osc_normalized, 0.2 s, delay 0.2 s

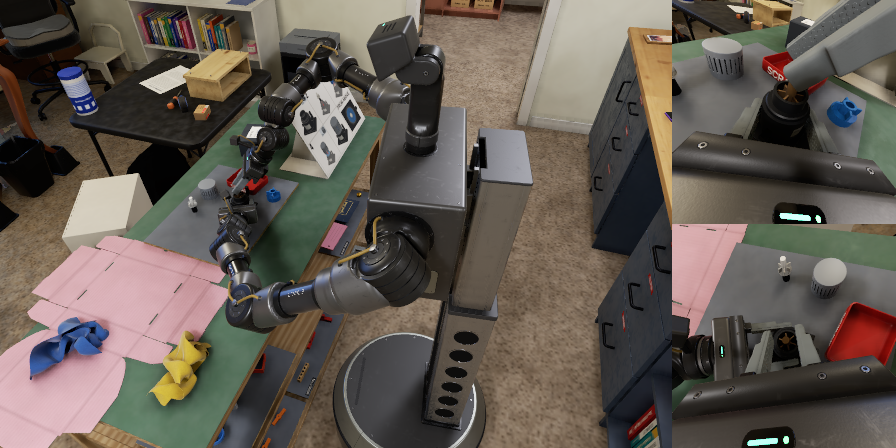R 601 -208 109, 62 22 -76, 34 -94 1, 31. L 600 -205 39, 31 -89 -33, -94 -33 0, 58. Base. Camera 37 776 968, 18 -70 -69, -98 -21 -4

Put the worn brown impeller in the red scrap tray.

[0.001, -0.001, -0.011, 0.000, 0.000, 0.000, 0.56, 0.000, 0.000, 0.000, 0.000, 0.000, 0.000, 0.17, 0.000, 0.000, 0.000]
